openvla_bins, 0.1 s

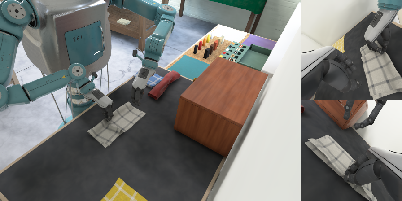R -182 70 902, 8 80 59, 83 27 -48, 0, tips 15 39 125, 21 51 126, 5 50 126. L -50 -5 871, -8 77 63, 35 -57 75, 24, tips 15 -27 124, 21 -67 126, 4 -66 125. Base. Camera 687, 6 -74 -67

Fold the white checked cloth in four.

130 129 128 128 128 128 1 128 128 128 128 128 128 128 128 128 128 128 128 128 128 128 65 128 128 128 128 128 128 128 128 128 128 128 128
